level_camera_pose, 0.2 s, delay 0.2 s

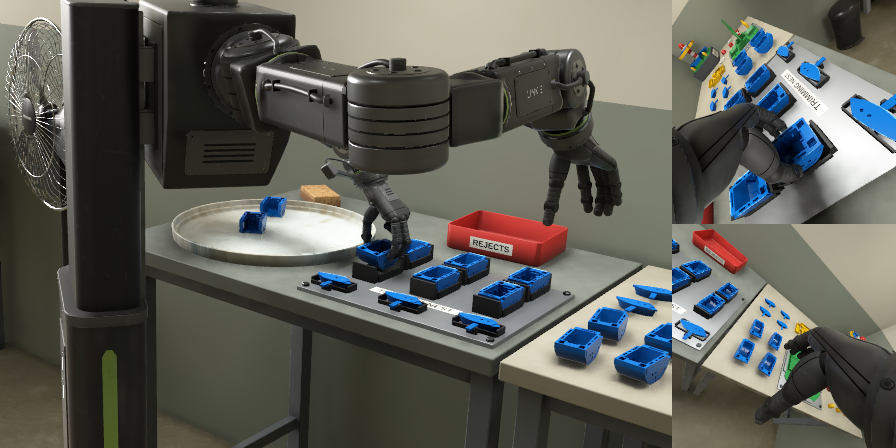R 313 302 1170, 0 100 0, 73 0 69, 81, tips 13 -10 103, 18 89 104, 3 90 105, -11 90 102, -24 88 86. L 101 497 1609, -9 99 7, -79 -12 60, 41, tips 12 -11 104, 20 -65 105, 5 -65 105, -8 -35 47, -18 -35 43. Base. Camera 553, 1 27 96, 100 -4 0
R578575543500600500573500569081t500500500i500500500m500500500r500500500l500500500 L525624652491599507421488560041t500500500i500500500m500500500r500500500l500500500 B500500500

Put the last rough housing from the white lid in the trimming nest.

L526626652489599507421487559027t501484497i500508499m500508498r500501501
